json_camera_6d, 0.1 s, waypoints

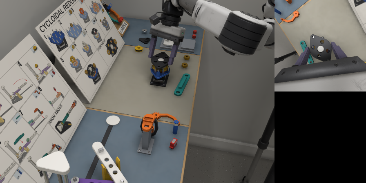R 84 -120 1096, -21 91 35, -84 -35 42, 70. Camera 697, 2 -78 -63
{"arm": {"position": [0.084, -0.120, 1.096], "rotation": [-0.506, 0.202, -0.839, -0.836, -0.354, 0.419], "gripper": 0.070}}

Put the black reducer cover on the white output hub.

{"arm": {"position": [0.084, -0.111, 1.103], "rotation": [-0.514, 0.199, -0.835, -0.831, -0.359, 0.426], "gripper": 0.060}}
